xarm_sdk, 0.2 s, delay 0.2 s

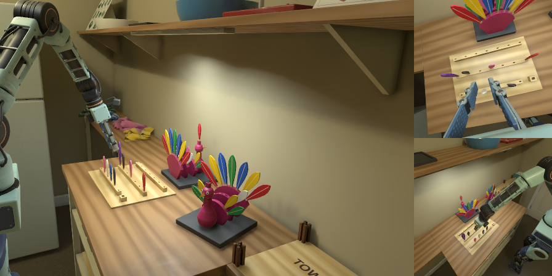R 442 425 1018, 33 2 -94, 5 -100 0, 33. Base. Camera 138 -910 1436, 47 84 -27, 87 -48 3
arm.set_servo_cartesian([442.5, 425.2, 1018.4, 180.0, -19.5, 3.1])
arm.set_gripper_position(202)
base.move(0.0, 0.0, 0.0)

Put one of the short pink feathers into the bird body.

arm.set_servo_cartesian([413.2, 479.5, 997.5, 180.4, -19.6, 1.9])
